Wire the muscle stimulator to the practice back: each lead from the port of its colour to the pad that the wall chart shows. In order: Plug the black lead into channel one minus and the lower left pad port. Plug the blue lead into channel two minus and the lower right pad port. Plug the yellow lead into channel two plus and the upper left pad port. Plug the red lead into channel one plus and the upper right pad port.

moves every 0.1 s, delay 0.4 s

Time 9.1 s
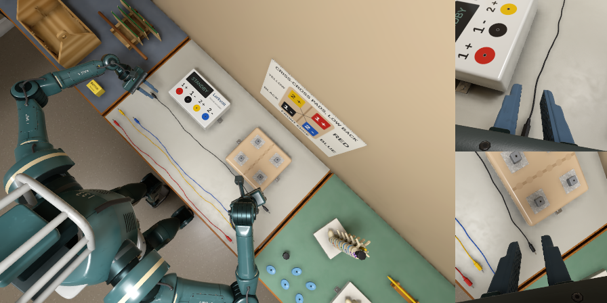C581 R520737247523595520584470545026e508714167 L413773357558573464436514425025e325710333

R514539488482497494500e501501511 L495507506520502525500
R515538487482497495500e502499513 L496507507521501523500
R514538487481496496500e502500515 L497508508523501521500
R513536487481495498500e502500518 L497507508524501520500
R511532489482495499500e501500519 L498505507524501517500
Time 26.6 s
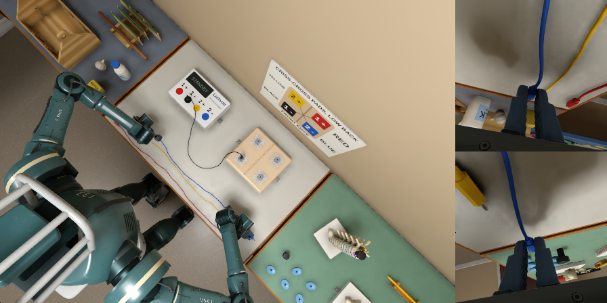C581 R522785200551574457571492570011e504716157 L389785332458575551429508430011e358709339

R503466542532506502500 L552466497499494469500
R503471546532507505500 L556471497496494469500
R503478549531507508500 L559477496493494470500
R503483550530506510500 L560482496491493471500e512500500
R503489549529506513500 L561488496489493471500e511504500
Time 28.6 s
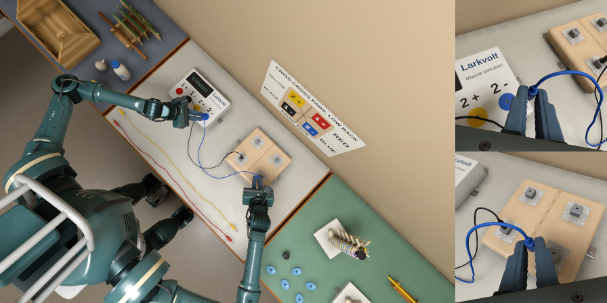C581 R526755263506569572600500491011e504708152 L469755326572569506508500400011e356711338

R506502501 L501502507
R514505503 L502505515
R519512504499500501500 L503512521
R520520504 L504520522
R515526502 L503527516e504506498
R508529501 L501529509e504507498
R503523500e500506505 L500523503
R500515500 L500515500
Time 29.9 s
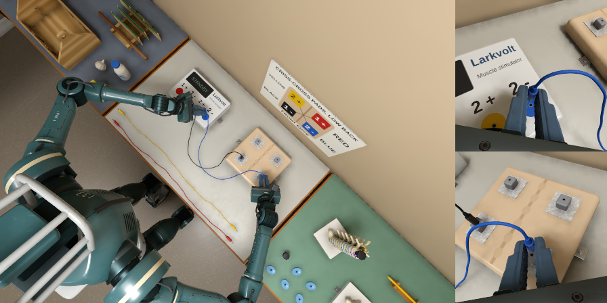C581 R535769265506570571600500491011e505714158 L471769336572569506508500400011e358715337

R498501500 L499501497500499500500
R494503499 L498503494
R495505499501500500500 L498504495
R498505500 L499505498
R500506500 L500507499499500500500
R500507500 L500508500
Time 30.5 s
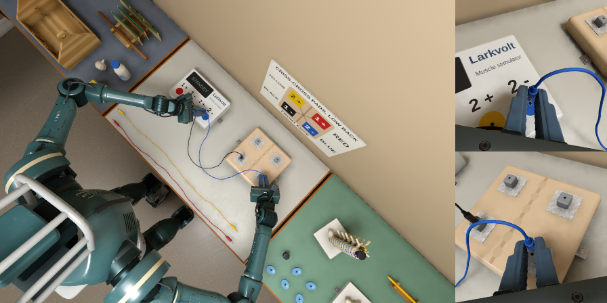C581 R535770265506570571600500491011e505715158 L471770335572569507509500400011e358716337

R499509499 L499509500
R499510499 L499509500
R500508499 L499508500
hold
hold
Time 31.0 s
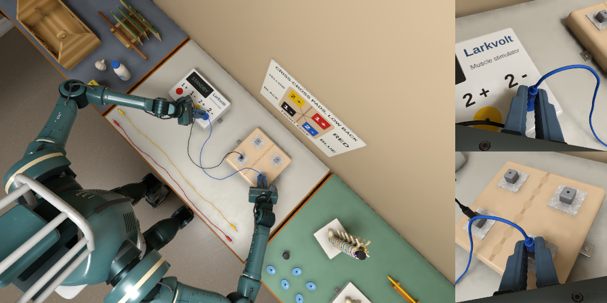C581 R534773264506569572600500491011e504716157 L470773334572569506509499400011e358717336

hold
R500507499 L499506500
R500510499 L498509500
R499512499 L498512500
R499514499 L498514500
R499517498 L498515500
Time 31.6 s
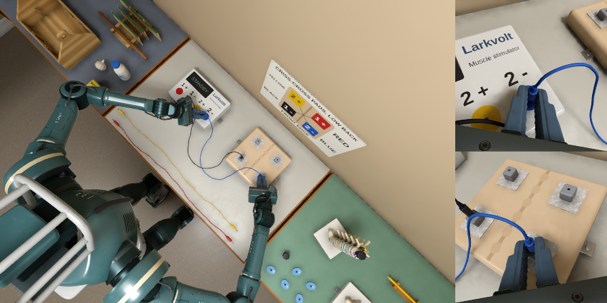C581 R534775264506568573600500491011e504717158 L470775334573568506509499400011e358719336

R499519498 L498515500
L498516500
R499516498496499501500
R499515498
hold
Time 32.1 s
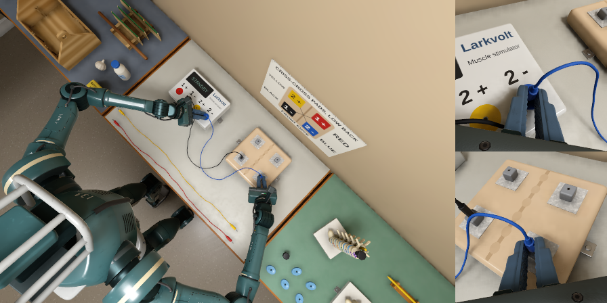C581 R534775264507567574600499491011e504717158 L470776334574567506509500400011e358720335

R499514498 L497515500
R499511499 L498511500
R500506499 L498507500
R500502499 L499502500
R500498499 L499498500
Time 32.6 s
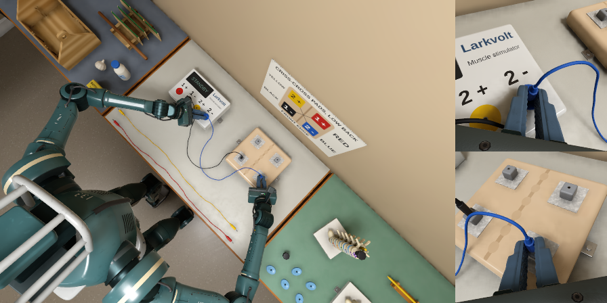C581 R534776264507567574600499491011e504718158 L470776334575566506509500400011e358720335

L499497500
R500497499
hold
hold
R499499500 L499499500
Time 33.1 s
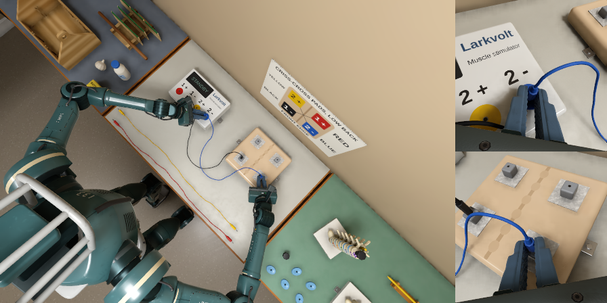C581 R534776264506569572600500492011e504717158 L470776334572569506509499400011e358720335

hold
hold
hold
R500500500 L500500500
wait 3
R500500500500500500513 L500500500500500500513
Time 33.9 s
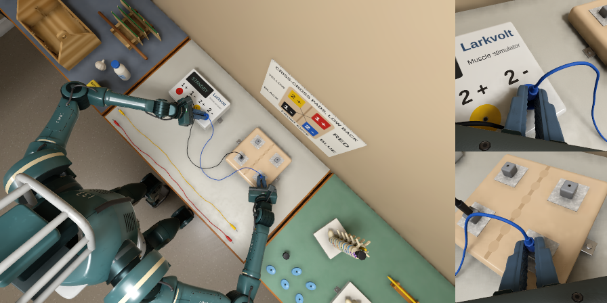C581 R534776264506570572600500492011e504717158 L470776334572569506509499400011e358719335

hold
hold
hold
R499499499 L499499500
R499493494 L495495499
R499488489 L490490499501500501500
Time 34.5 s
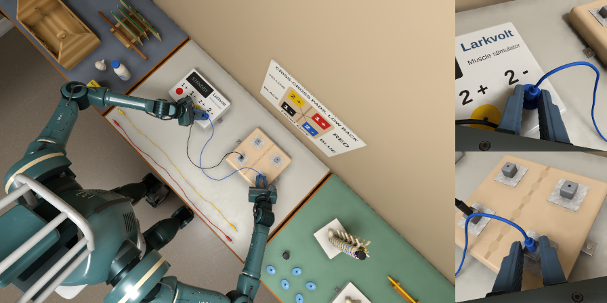C581 R534776264506569572600500492024e504717158 L470776334572569506509499400023e358719335

R499489488498500496500 L487489500506500503500
R500494490496500492500 L486490501510500506500
R500496493494500489500 L485492502514500509500
R500496492493500488500 L484493503516500511500
R499495490491500487500 L482495502517501513500
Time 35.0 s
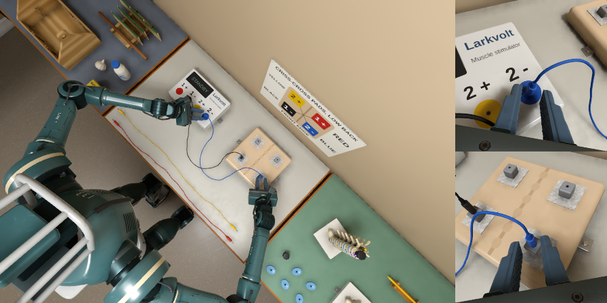C581 R533773262507570572600499492024e504715156 L468774334572570507509501400024e356718336

R498495488489499486500 L479495502516501514500
R496495485485498483500 L474495502515502516500
R493495482482497482500 L469496502515503517500e501486504
R490495479481497482500 L463496502514503519500
R487496477480496484500 L458498502513503520500
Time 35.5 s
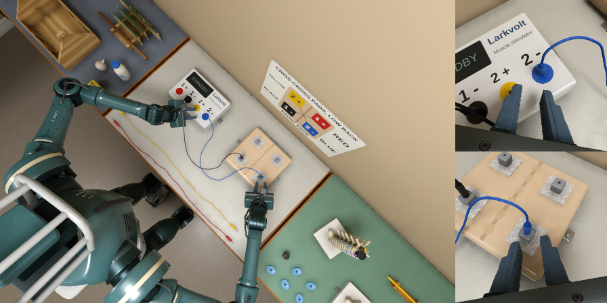C581 R533770257522576562597478493024e504712152 L459770335558577527506529404024e355715337

R483498476479496486500 L453500501511504521500
R479499475478495488500 L448501501510505522500
R476502474477495490500 L445502501508505522500
R474504472476495492500 L444504501507505522500
R472506471476495493500 L444506502505504522500
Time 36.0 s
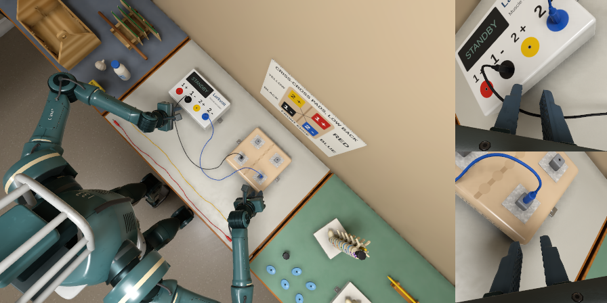C581 R528768246543582537586450511024e504710152 L440768336534583545488551415024e354709339

R470507471475494495500 L444507502504504521500
R469510469472494497500 L444508502503504522500
R470511469471495498500e505510526 L444509502501504523500e481494498
R475512472473496500500e507504528 L445511502500504523500e483494497
R481511476475497502500e507499528 L447511503499503524500
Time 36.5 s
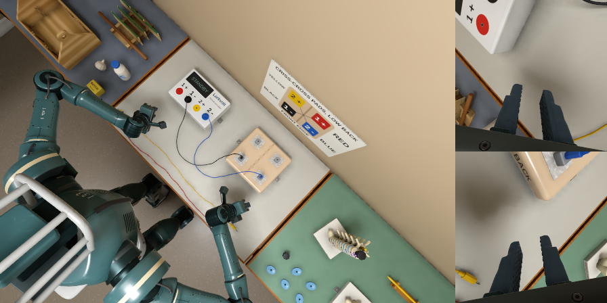C581 R514770232554584507575448540024e505713156 L412770337506584554460552425024e345705339

R487510481478498504500e505499524 L454511503497503524500
R492509484481498504500e504498521 L461511504495502524500
R495509487482499505500e504497519 L469511504494501522500
R498508490484500505500e504495519 L478509503493501519500
R500506493488500505500e503495514 L487506502494500514500
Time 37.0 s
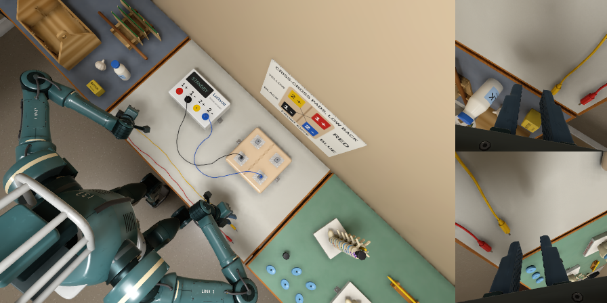C581 R501775218555579473571473565024e507717168 L384775338477579556437532429024e335703338

R500504495492500504500e502497508 L495503502497500508500
L498501501499500503500
hold
hold
hold
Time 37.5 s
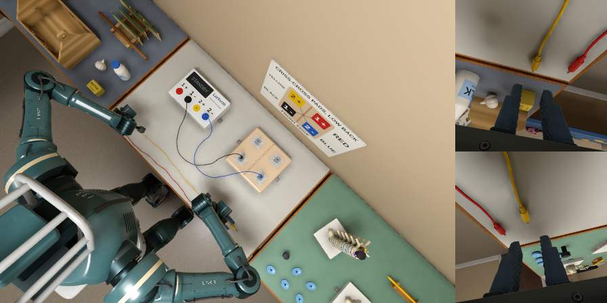C581 R500779213549573453571498571024e509715178 L371780340453573549430502429024e336704338

R504507496e501496500 L497506503
R507514493e502493501 L494514507
R509521492e503492503 L492522508499501501500
R508524492500501500500e501497504 L492525508
R506523494 L495523506
R503520496 L497520503
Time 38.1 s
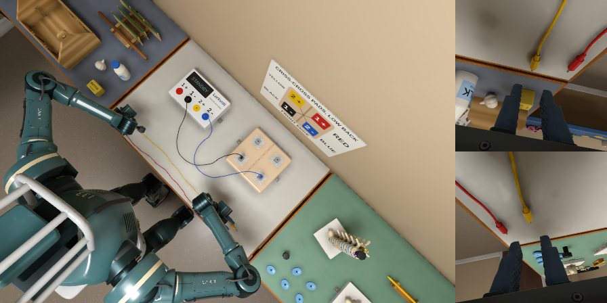C581 R500781212548573451571500571024e510714179 L371781340452573549430501429024e337704338

R501515499 L499514501
R500509500 L499509500
R500504500
hold
hold
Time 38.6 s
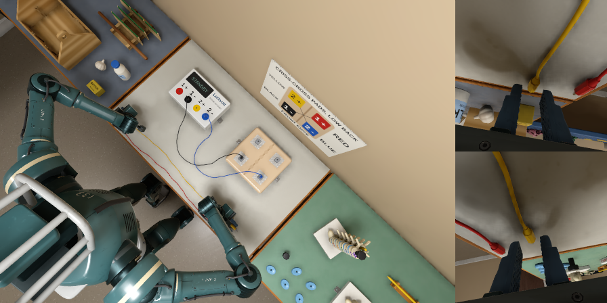C581 R503792208548573451572500570024e510714180 L368792344451573549429500430024e337708337

R499501501500500500495 L500502500500501500495
R499501501500500500476 L500501500499501499476
L501501501499500499500
R500501501
L500501501500500500500
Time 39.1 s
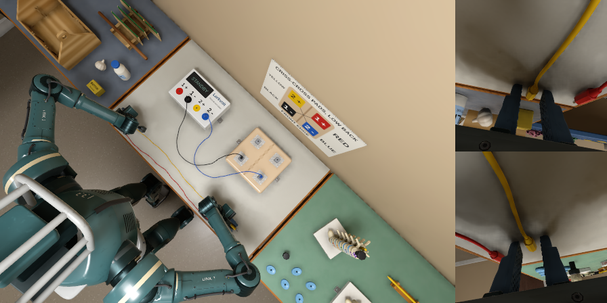C581 R503794209548573451572500570024e509715181 L367794344451572549429500430023e338709337

R500499501 L501500501
R501493503 L502494501500500500500
R502485506501500500500 L505486500501499499500
R503472511508500497500 L510473499503499493500
R504462518517500494500 L516464498506499486500
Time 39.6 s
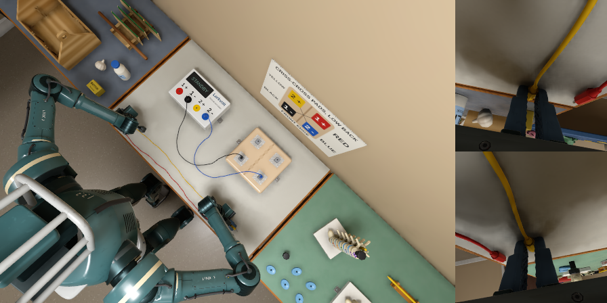C581 R503794209548572451572500570010e509715181 L367794344452573549429500430011e338709337

R505456527524501493500 L523459498507498479500
R508456535527502493500 L529459498507496475500
R510459543529502496500 L536461498505495473500
R511462549530503498500 L542464498504495473500
R513466556530504501500 L548467497502495473500
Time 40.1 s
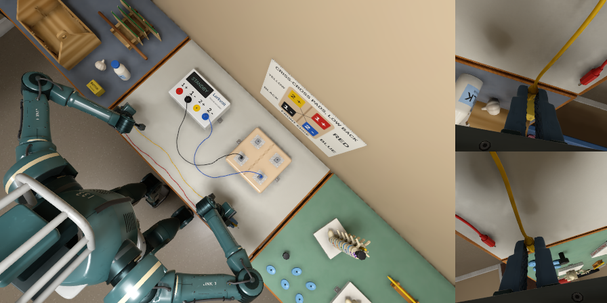C581 R505781215552577463571485569010e511710178 L373782343462576552431514429011e333704337

R514471561529504504500 L553471496499494472500
R514477563528504507500 L556476496497493473500
R514481566528504509500e502496512 L559479495495493473500e522497506
R514487566527504511500 L560484495494493474500e523499507
R514491565526504513500 L561487496492493474500e522501506
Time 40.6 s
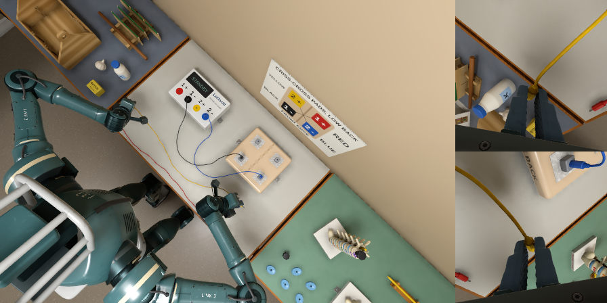C581 R510760239555584502574451546010e512701172 L394762342495583556453547426011e328698336

R513496562525504516500 L560492496490493474500
R512499556523503518500 L556495496488494475500
R511502552521502520500 L552499496486495476500
R509505547519501521500 L548501496485495477500
R507507539516500521500 L544504496483496478500
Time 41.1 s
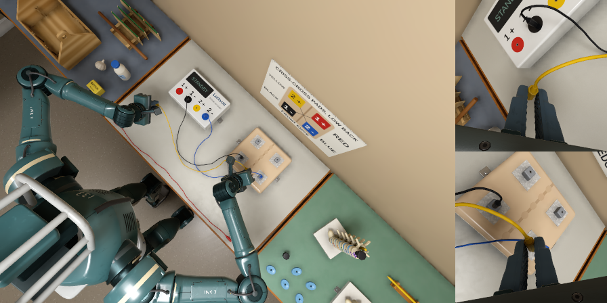C581 R518752273541582539586451515010e513701178 L424753339528583547488552415011e338697339

R506507530513500519500 L538506497482497480500
R505506522510500516500 L531506498482498483500
R503505515507500514500 L524506498483499486500
R502503510505499510500 L515505499487500490500
R501503506503499506500 L508504499492500494500e498501500
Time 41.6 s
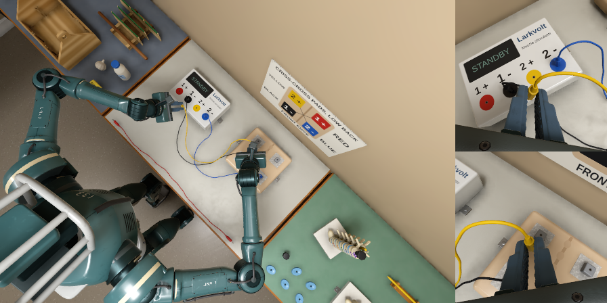C581 R523753297514574565598481500008e512707186 L450753337558576529513526404011e346704340

L503502500
L501501500499500499500
hold
hold
hold
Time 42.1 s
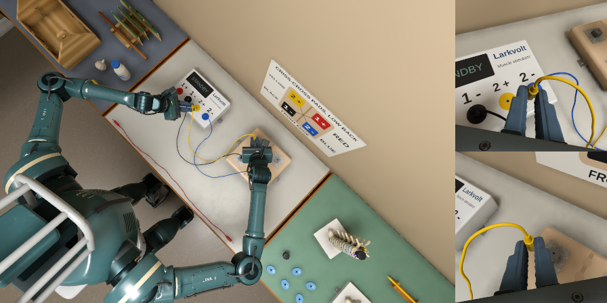C581 R525755303500569573600500500010e510711190 L459755336571569513517501402011e346708339

R507502502 L500502508
R515506505 L501506517
R520514507 L501514522
R519522507 L501522521
R513527504 L501527515
R507528501 L500528508
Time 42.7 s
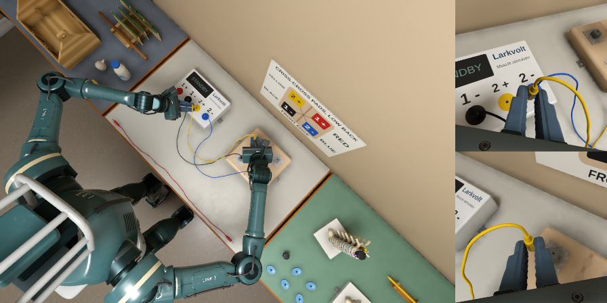C581 R526755303500569573600500500010e510712191 L460755337572569512517500402011e346708339

R502521500 L499522502
R500513500 L500513501501500501500
R500506500499501500500 L500506500
R500502500
hold
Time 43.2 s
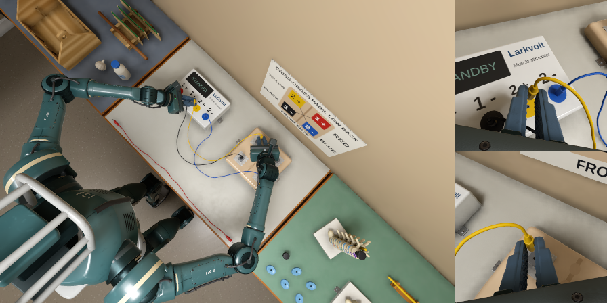C581 R533764306500569573600500500010e508717197 L460765345572569512517500402011e348711338

hold
R497502499501499500500 L500501497499500499500
R494504498 L499503495
R495505497 L499505496
R498505499 L499505498
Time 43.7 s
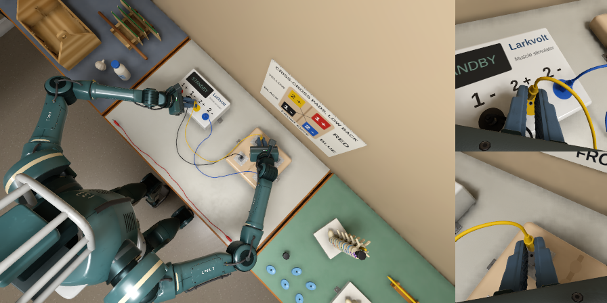C581 R534769306500569572600500499010e507718197 L460770346571569513517501402011e349713338

R500507500 L500507500
R499508500 L500508500
R500509500 L500509500
R500510499 L499509499
R500507499 L499507500
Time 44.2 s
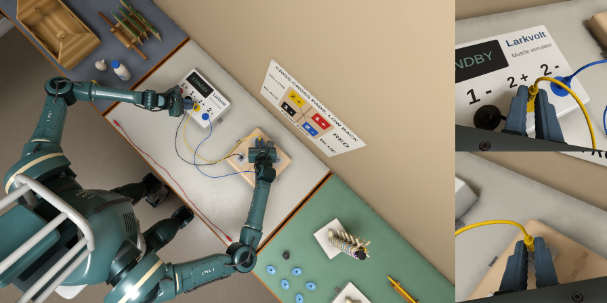C581 R532771305500569573600500500010e507719196 L460771344572569512517500402011e348714337

hold
L499503500
hold
R499504499 L499503500
R499506499 L499506500
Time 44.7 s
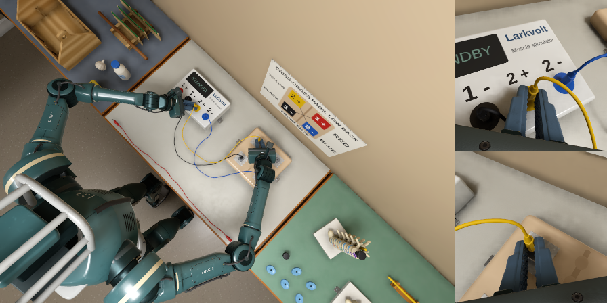C581 R532775305500568573600500500010e506721197 L460775344572568512517500401011e348716337

R499509499 L499509500
R499512499 L498510500e502501500
R498514499 L498512500e502500500
R498515498 L498515500
R498517498 L498516500
L498514500
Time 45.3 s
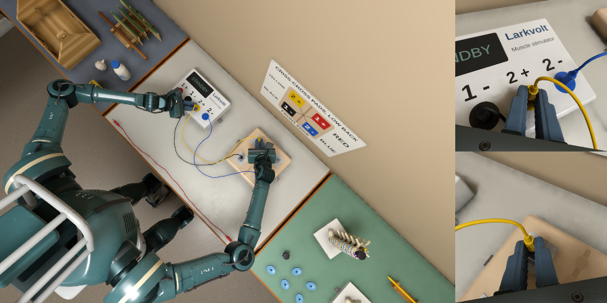C581 R532775305500568574600499500010e506722197 L460776344573568512517500401011e348717336

hold
hold
R499519498
R499521498
R499521498
hold
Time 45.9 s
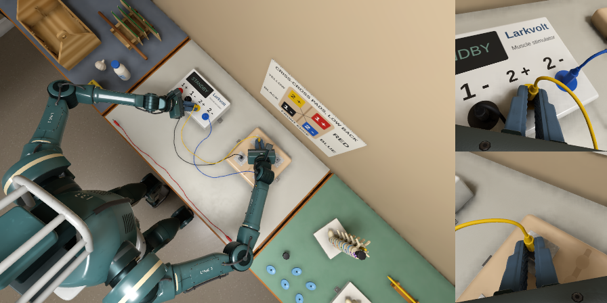C581 R532776305501566575600499500010e505723197 L460777344574567513517500401011e349717336

hold
R499513498 L498509500
R499508499 L498505500
R499503499 L499501500
R499498500 L499497500
L499496500
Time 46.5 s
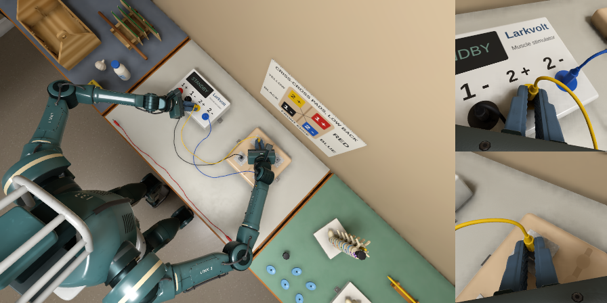C581 R532777305501566575600499500010e505724197 L460777344574567513517500401011e349717336

R499497500
hold
hold
R499499499 L499499500
hold
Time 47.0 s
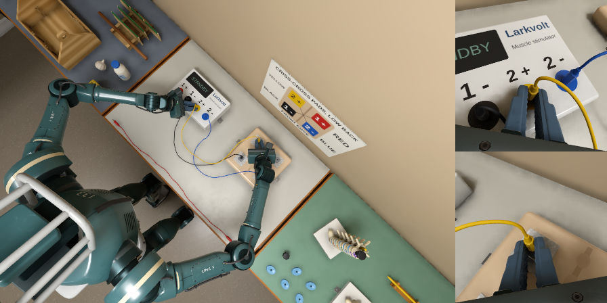C581 R532777305500569573600500500011e505722197 L460777344572569512517499401011e349716337

hold
hold
R500499500 L500500500
hold
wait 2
R500499500500500500513 L500500500500500500513
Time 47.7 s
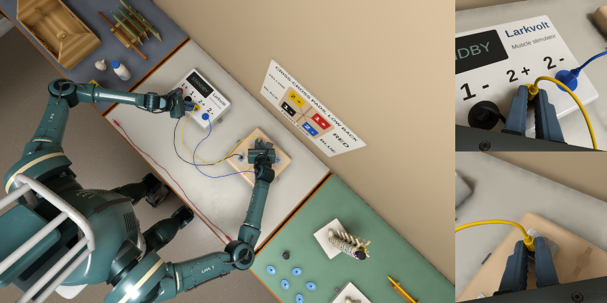C581 R532777305500569573600500500011e505722197 L460777344572569512517499401011e349716337

hold
hold
hold
R499501498 L499499499
R499496494 L494494499
R499491491500500499500 L489489499501500501500
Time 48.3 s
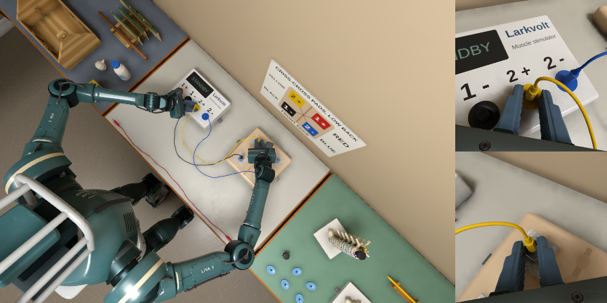C581 R532776305500569573600500500020e505722197 L460777344572569512517499402024e349716337

R501490488499500495500 L487488499506500504500
R500492488497500491500 L486490499511500507500
R501494488494500488500 L484492500515501511500
R501495487493500487500 L482493500517501514500
R500496485491500485500 L479494498517502516500
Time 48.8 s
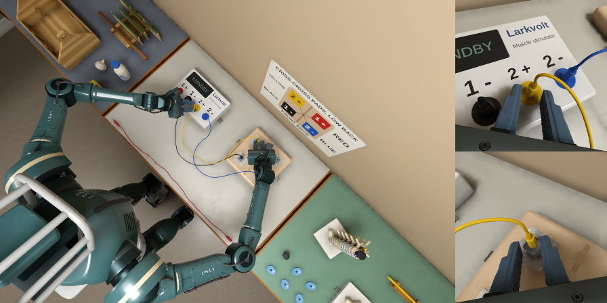C581 R532775303500569573600499500024e506721195 L458774344571569512517500402024e347715337

R498495481489500483500 L476494497516503517500
R495494474486500481500 L471495496514503518500
R492494465482499481500 L467496494513504520500e502489503
R488495456480498481500 L461497492513505522500e499488503
R484496450478497482500 L454498490512506523500e495489502
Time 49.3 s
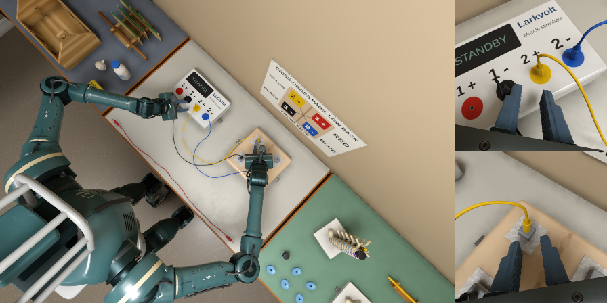C581 R532772296515574565598479501024e509715189 L449770343557576530513528405024e345712338

R479499443477496485500 L448501488510506524500e491491501
R475500437476496487500 L443503486508506524500
R472503433476496490500 L441505485506506524500
R471505433476496492500 L441506485505506524500
R471507432476496494500e499495484 L440508485503506525500
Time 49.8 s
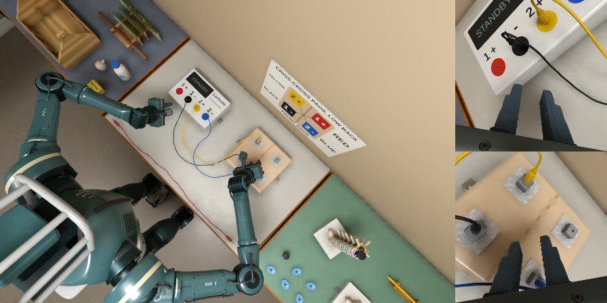C581 R526769277540582541585450515024e511710182 L430768340532583547490552415024e344707339

R471508433476496496500 L441510485501506525500
R470509433475496497500 L441511486500505526500
R470512433474497499500 L443512488498505526500
R473514433471497502500 L449513490496505526500
R476515436469497504500e499504501 L456513493495504526500
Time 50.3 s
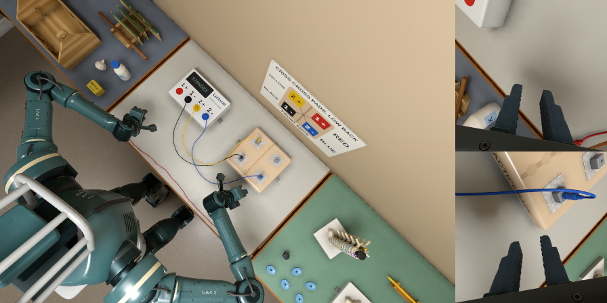C581 R512770244554584510574448543024e511706172 L400770333502584555459551424024e336705338

R482514448470498506500e502501509 L466512496494503524500
R490512463473499507500e503502511 L475510499493502521500
R496509478480500507500e502502511 L485507500494501515500
R499506489488500505500e502499509 L493504501496500509500
R500503496495500503500 L498502501498500504500
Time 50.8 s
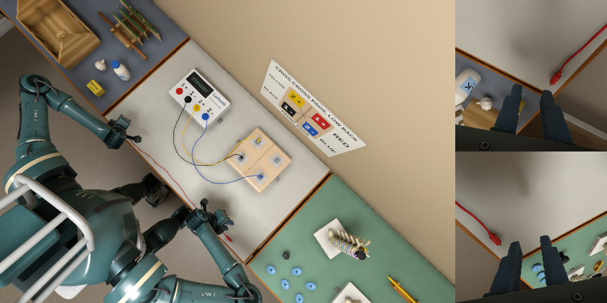C581 R498776210555580475570473566024e510708167 L373776327469579553434523428024e331706336

L500501501499500501500
hold
hold
R503507497500501500500 L497506502
R506514494 L495513504
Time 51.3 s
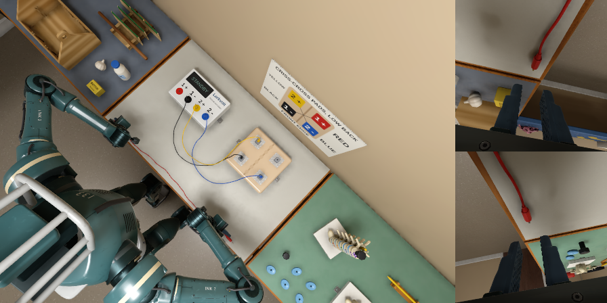C581 R495780199548574453570500571024e511708172 L365780327452574548430500429024e334708336

R507521492499501499500 L493521505500501500500
R507524492 L494525505e504505500
R505523495 L496523503
R503519497 L498518502
R500514499 L499513500
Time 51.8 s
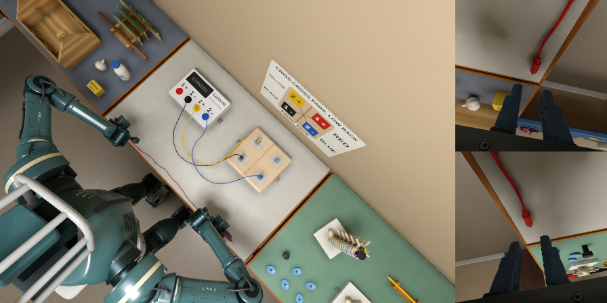C581 R497784198547574452571500570024e510709171 L364783328452574548430500429024e333708336

R500509500 L500508500
L500504500500500500500
L500501500
hold
hold
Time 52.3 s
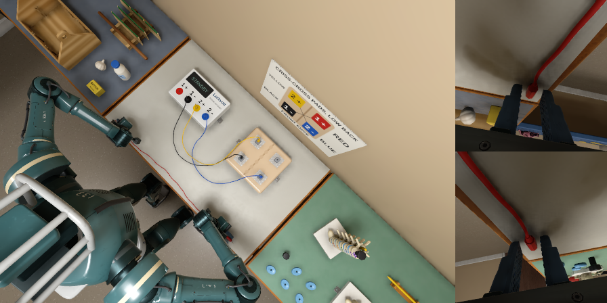C581 R498794196548573451571500570024e509713171 L363793330453574548429500430024e335711336

R500502500501500501496 L500500500500500500495
R500501500501500501477 L500500501500500500476
R499501500 L500500501
hold
hold
R499500500 L500499500
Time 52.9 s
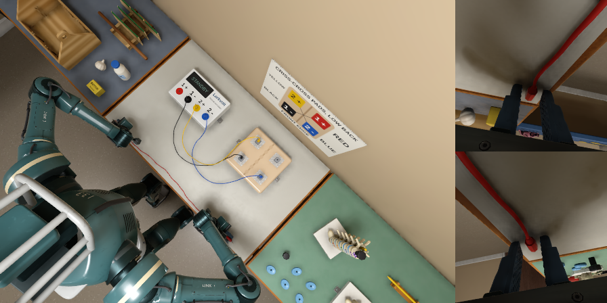C581 R498794196548573451571500570022e509713172 L362794329452574548429500430021e336712336

R500494501499501500500 L501493501
R503485504500501499500 L504485502501500498500
R507471511508500496500 L509473503503499492500
R510460518517500493500 L514463505506499485500
R514455526525501492500 L520457507507498478500
